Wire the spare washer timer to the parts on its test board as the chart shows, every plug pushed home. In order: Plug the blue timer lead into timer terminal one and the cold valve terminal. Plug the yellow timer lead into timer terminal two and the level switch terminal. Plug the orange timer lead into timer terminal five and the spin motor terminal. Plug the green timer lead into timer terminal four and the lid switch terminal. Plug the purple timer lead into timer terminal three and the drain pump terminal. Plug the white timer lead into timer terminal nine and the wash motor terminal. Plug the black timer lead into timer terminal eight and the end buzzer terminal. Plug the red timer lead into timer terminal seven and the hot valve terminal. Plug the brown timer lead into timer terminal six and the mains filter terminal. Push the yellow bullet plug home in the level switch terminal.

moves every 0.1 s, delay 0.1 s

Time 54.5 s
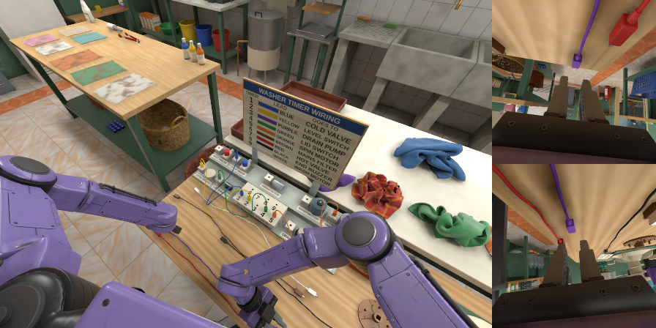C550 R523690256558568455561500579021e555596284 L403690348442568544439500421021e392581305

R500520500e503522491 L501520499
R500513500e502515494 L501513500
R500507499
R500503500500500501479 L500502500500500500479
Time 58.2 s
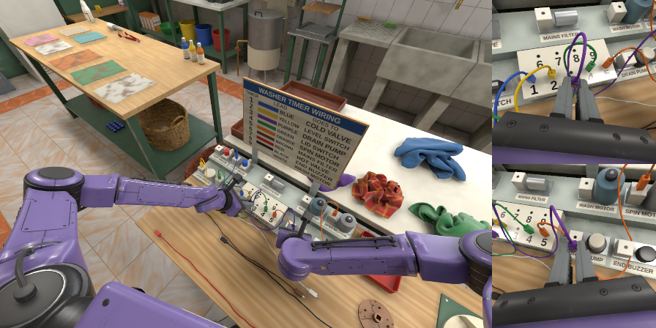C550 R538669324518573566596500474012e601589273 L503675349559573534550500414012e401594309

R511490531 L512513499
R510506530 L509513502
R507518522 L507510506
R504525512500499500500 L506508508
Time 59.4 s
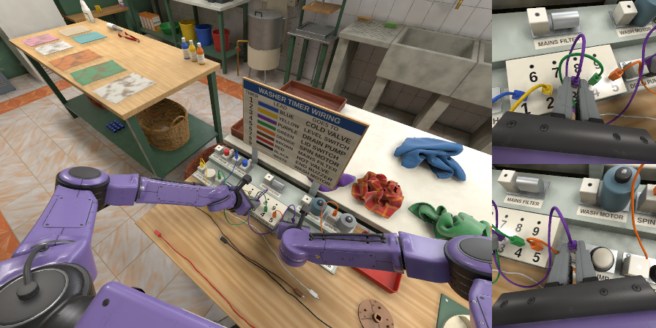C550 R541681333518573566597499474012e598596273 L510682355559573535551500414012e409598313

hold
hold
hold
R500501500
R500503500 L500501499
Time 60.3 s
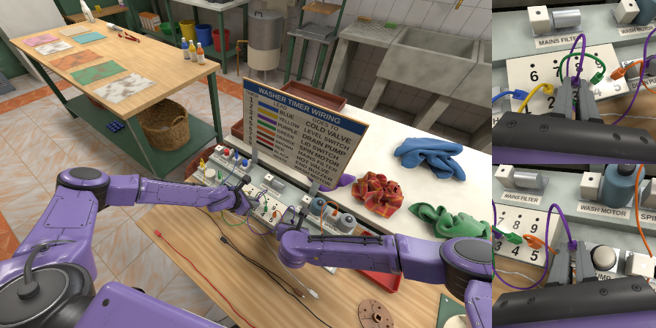C550 R541683334518573566597500474012e598598273 L509683355559573535551500414012e409599313

R501516499 L500517500
R501519499 L500520500
R501519499 L500520500
R501514499 L500516500
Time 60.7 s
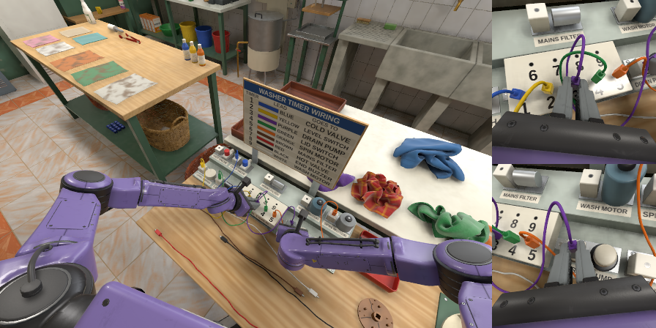C549 R541685335518571568597500474012e597600274 L510685357560571536550502413012e410601315

R501508499 L500509500
R501502499 L500503500
R501501499 L500502500
hold
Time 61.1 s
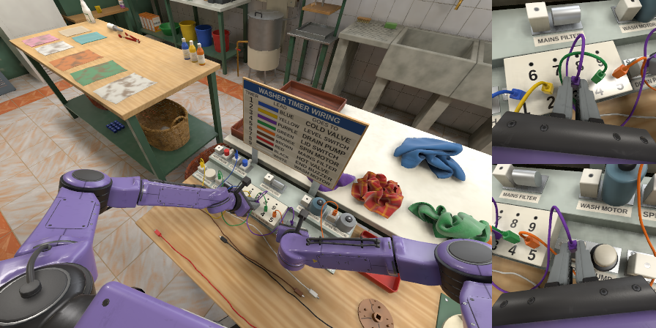C550 R541685333518572567597500474012e596599273 L509685355559573535550501413012e409600313

hold
R500499499500500500500 L500499500500500500500
hold
hold
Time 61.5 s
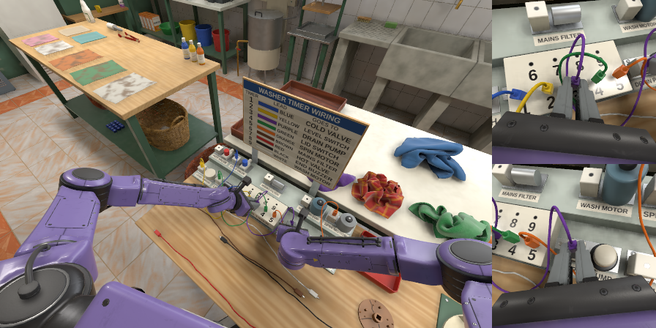C550 R541685333518573566597500474012e597599272 L509685355559573535550501413012e410599313

hold
L500499499500500500500
hold
hold
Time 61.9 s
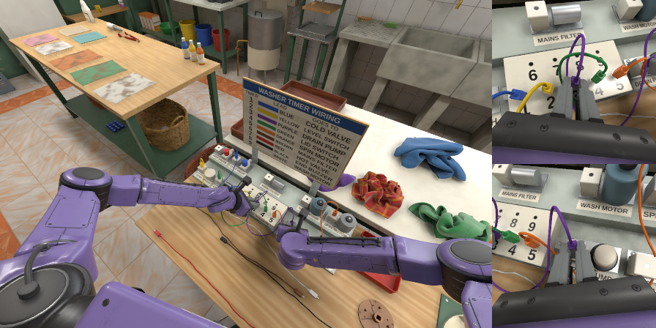C550 R541685333518573566597500475012e597599272 L509685355558574534550501413012e410599313

hold
R500499499500500500510 L500499499500500499510
R500499499500500500506 L500499499500500499506
hold
R499492497 L496493499
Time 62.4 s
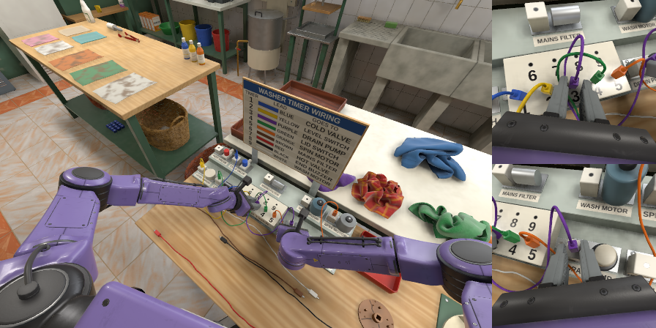C550 R541685333518573566597500475018e597599272 L509684355559573534550501413018e410599314

R498479492499501500500 L492480496
R497471487 L488471495
R497471485499500499500 L486470495
R499477483493496497500 L481474499501504507500
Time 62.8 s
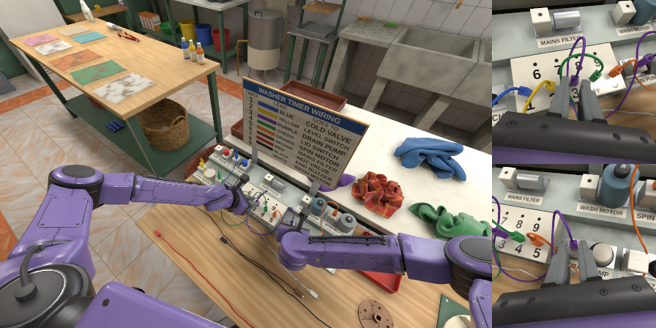C550 R540679331518573566597500474018e599595272 L507679353559573534550500413018e406595312

R502480481483491495503 L473478506502509517503
R504484476475487493500 L465484513503514527500e503455510
R507487470470484492500 L459489518503518532500e510460511
R510493465468483491500 L456495522503519535500
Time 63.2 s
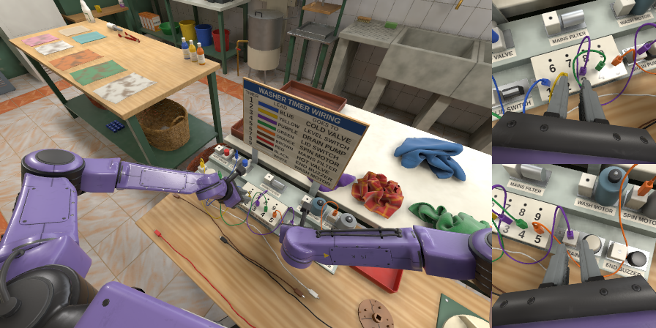C550 R541671324517582554598491483021e602587272 L498670355549581532541510410021e403583314

R513498462467482491500 L454498525503520536500
R515505462467483491500 L454502527503519537500
R516509463467483491500 L454505529503519537500
R516513464467483491500 L455508529503519537500
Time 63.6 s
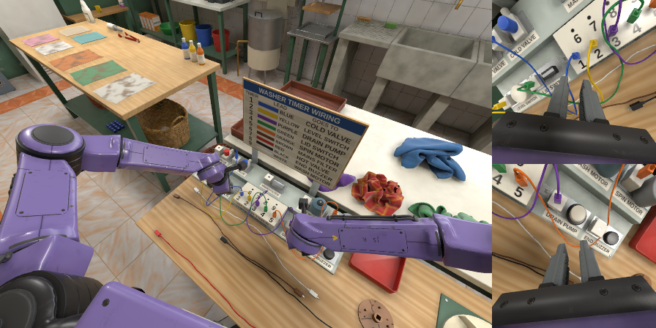C550 R545670311519596523597478511021e604579272 L482670363517595527511526404021e409572318

R515515464467482491500 L455509529504520537500
R513516465467482491500 L455511528504520537500
R511516466468483491500 L455512527504519536500
R509517467468483490500 L456515524504519536500
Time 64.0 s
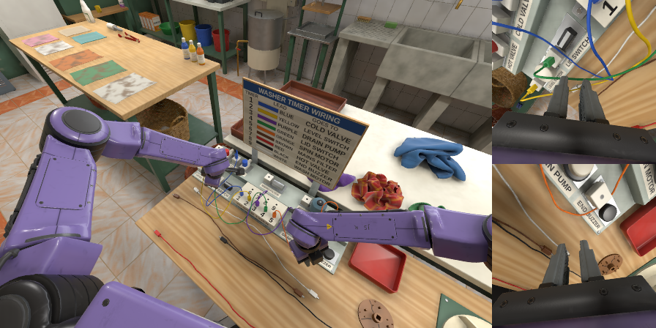C550 R550675298529595489589478541021e599577276 L466673373482593531475526407021e421567322

R507518468468483490500 L457519520504519536500
R505516471470484491500 L463520513504518534500
R502514476474487493500 L471519505504516529500
R501510481480490495500 L480515498503513523500
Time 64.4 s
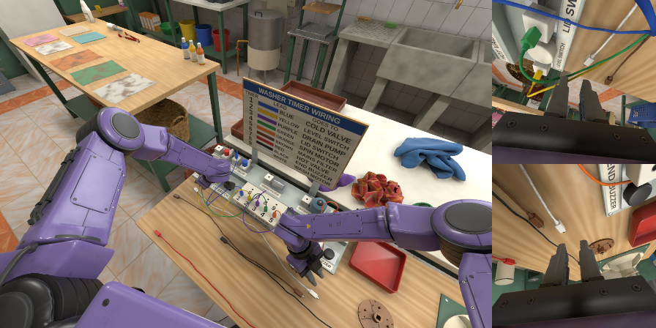C550 R553681286545580461575489565021e586582282 L450679380452577542446512417021e436570325

R500507487486492496500 L488511494502509516500
R499504492492495498500 L494507494501506510500
L498503497501503505500
L499501499
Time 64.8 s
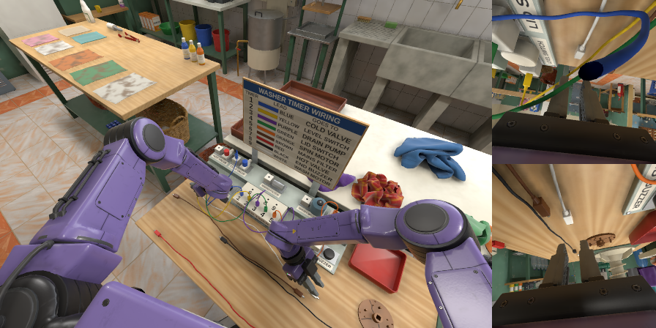C550 R553684281554569451567500574021e577586284 L445684379443564551434501425021e444575326

hold
hold
R501512499500499499500 L500511501500502500500
R501523500500498499500 L500521502500505499500
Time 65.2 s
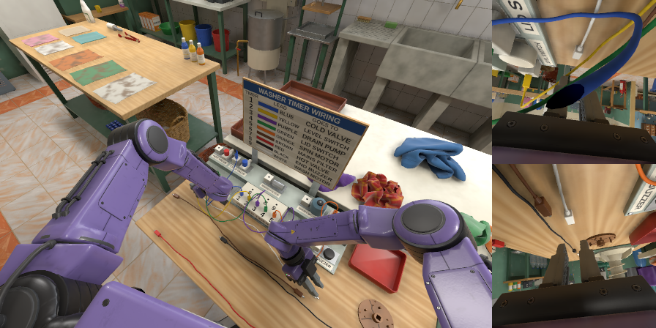C550 R553684281554568451567500574021e577587284 L444684379442562552433500426021e445576326

R501529500 L499528502499506499500
R500527501501498500500 L500527502500506499500
R500522500 L500522500500504500500
R500516499 L500516499
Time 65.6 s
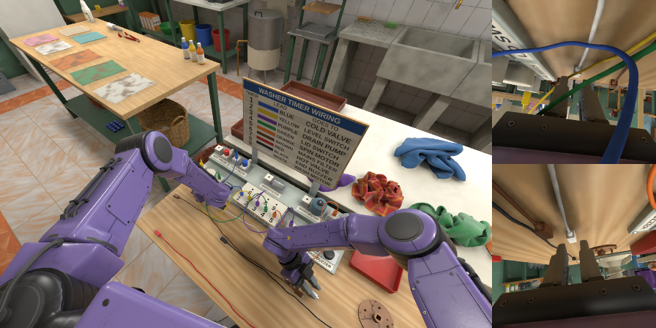C550 R554694280556568452565499576021e574593284 L444694380446563556428500430021e446582325

hold
R500503500500500501479 L500504500500500500490
R500501501 L500502500499500500490
R500500500500500500500 L500501500499500500486
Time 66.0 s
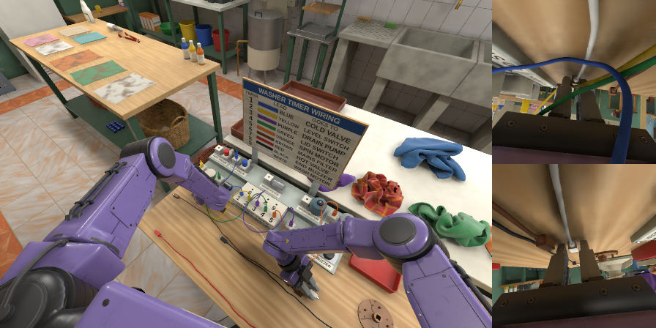C550 R553697281556568453565500576012e572596283 L444697380446563556428500431014e447586325

R500500500
hold
hold
R499499499 L499500500
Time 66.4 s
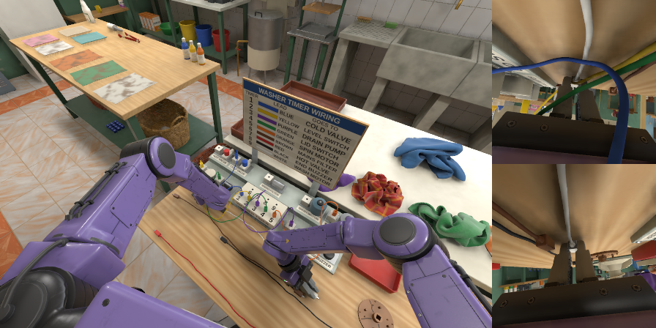C550 R553697281556568453565499576012e572596283 L444697380446563556428500431012e447586325

R495493494 L495494495
R489485486 L489486487
R479475473 L480475474e479467503
R470466463501501500500e505486503 L472466463500499499500
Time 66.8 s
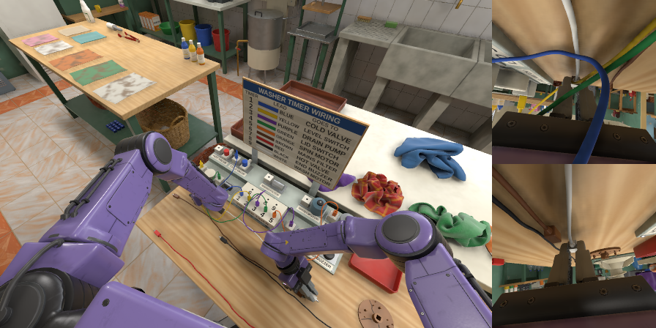C550 R551694277556568453565499576012e573595283 L442694376447563556427500431012e445583325

R466455461508505502500 L470457458497497493500
R467446467517511503500 L473450457492495487500
R473436486524516505500 L488442461488493481500
R481433507527519505500 L505439462485491477500
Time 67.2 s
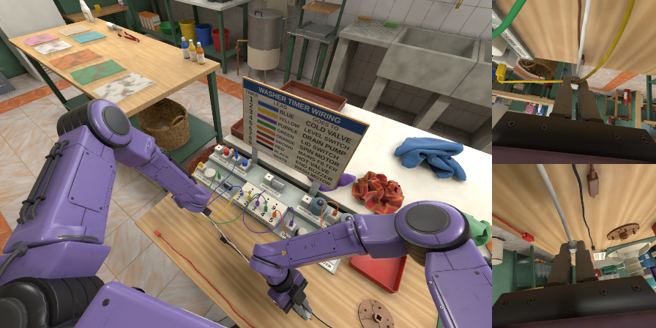C550 R540677265551576459570491571012e578587283 L433677364453571552429505429012e430564323

R492438532530520506500 L525441464483490475500
R500447550532520506500 L542446464481489475500
R508460563534521506500 L558453466479489474500
R500506479496497499500 L496497493503501502500e503502502 B500500500
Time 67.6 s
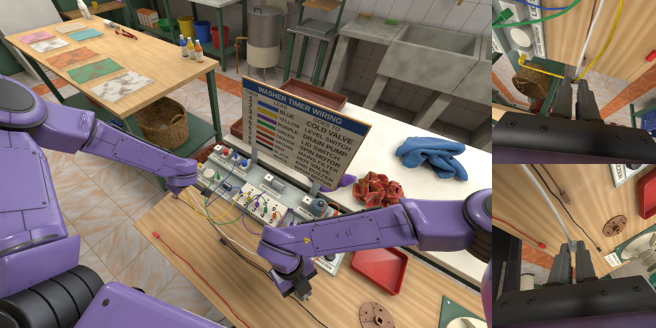C550 R537656276536591479586476545012e591571276 L443659355473590535441513421012e410546307

R498519453484489497500 L476511501510506511500e510507509
L474513500e508505507
Le502498501
L500500497
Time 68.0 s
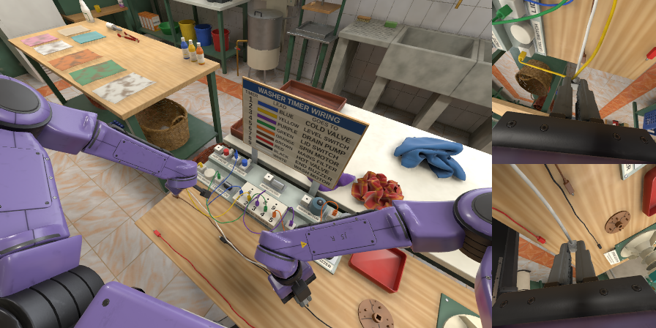C550 R536660271539588473582479552012e589573281 L439660360470585542437516424012e410547312

hold
hold
L500498496
hold
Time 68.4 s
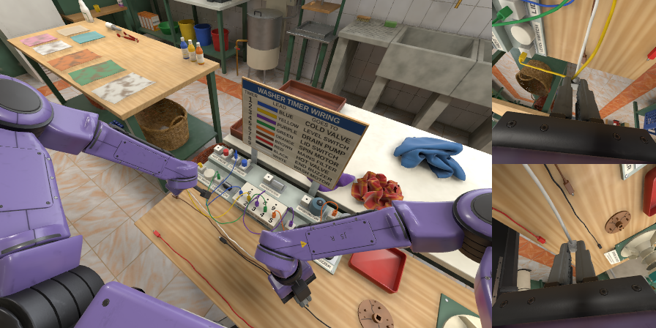C550 R536660271539588473583479552012e589573281 L439660360470585542437516424012e410547312

L498499496
hold
R500500499
hold
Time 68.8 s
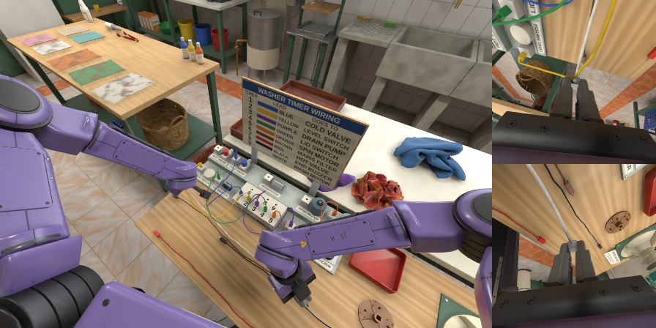C550 R536660271539588473583479552012e589573280 L439661359470586542437516424012e410547311

L500498497
R499499499 L499499498499499500500
R494499503 L496500505499496500500
R488499508 L491503514499492501500
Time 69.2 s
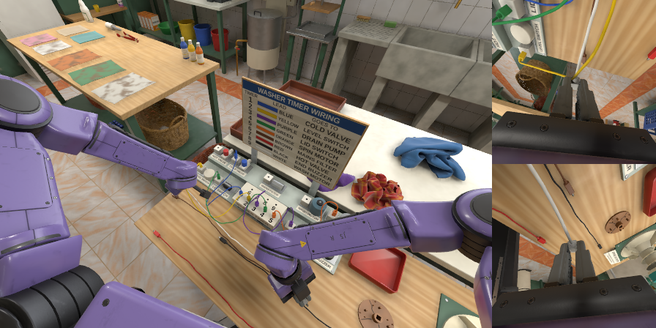C550 R536660271539588473583479552012e589573281 L439661360470586542438516423012e410547312

R480500514 L483506525499488501500
R474500519 L474509533500484501500
R470500523 L467508537500483500500
R470500524 L463507535500482500500
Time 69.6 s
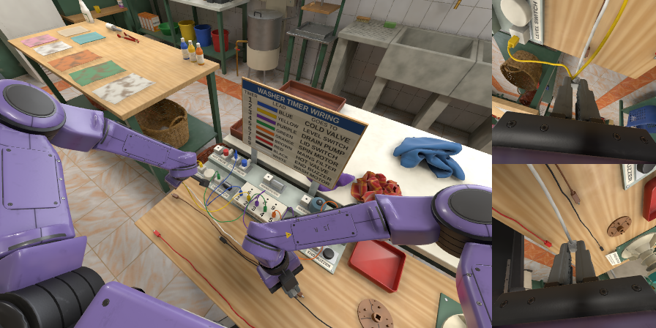C550 R529660277540588473583479552012e583574284 L432663370463586536451514414012e412551315

R471500523 L462506529500483500500
R473500520 L463504524501484500500
R479500516 L469502518501487500500
R485500511 L477501512501491500500
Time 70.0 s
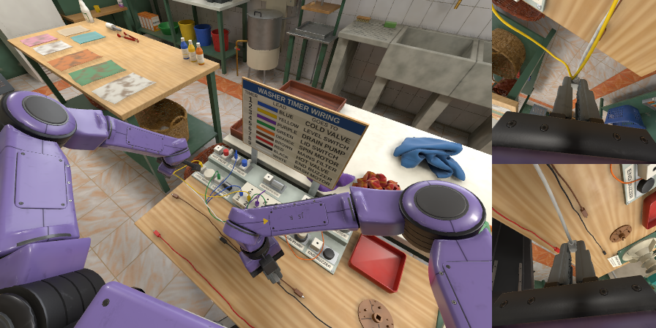C550 R518660285540588473583479552012e572575286 L419665380456586527470514406012e412556316

R492500506 L487500506
L495499502500498500500
hold
hold
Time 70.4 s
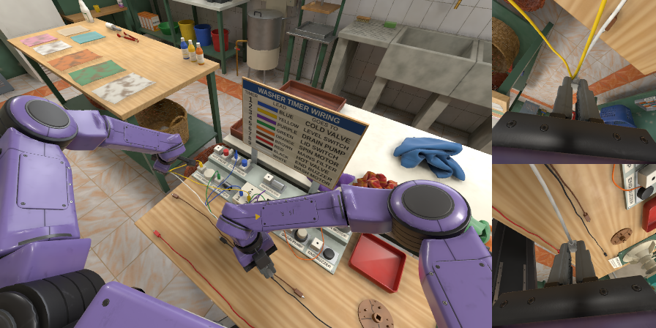C550 R515660287539588473583479552012e568576287 L414665382455586525476515404012e411558316

L501500500
hold
hold
hold
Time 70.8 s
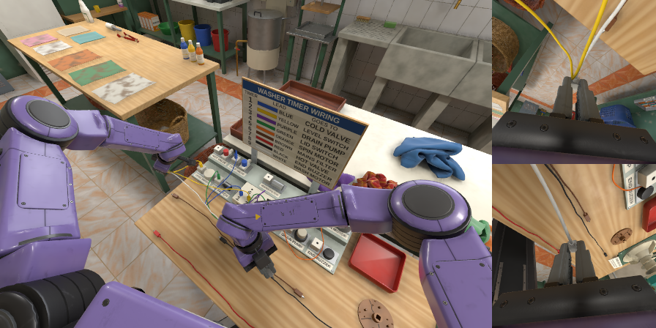C550 R515660287539588473583479552012e568576287 L414665382455586524476515404012e411558317

hold
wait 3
R499500501 L499500501
R498500502 L497500502
R496500502 L495500503
